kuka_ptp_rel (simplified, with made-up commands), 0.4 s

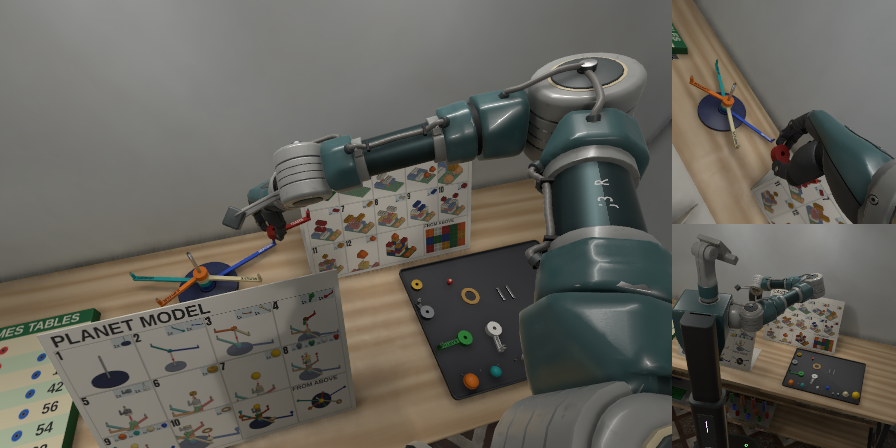R joints 98 47 -112 116 52 -54 67, 533 -83 216, -1 -1 -100, 95 30 -2, 23, tips 14 28 124, 23 64 125, 6 66 125, -10 43 56, -22 42 51. Torso joints 745. Base. Head -24 50. Camera 124 -35 702, 59 -26 -77, -41 -91 0

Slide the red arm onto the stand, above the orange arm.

PTP_REL {A1 1.99, A2 -6.59, A3 -0.32, A4 -7.84, A5 13.15, A6 9.66, A7 -20.49}
GRIP(7.4)
SET_index({index_x -0.2, index_y 1.3, index_z 0.5})
SET_middle({middle_x 0.0, middle_y -1.2, middle_z -1.1})
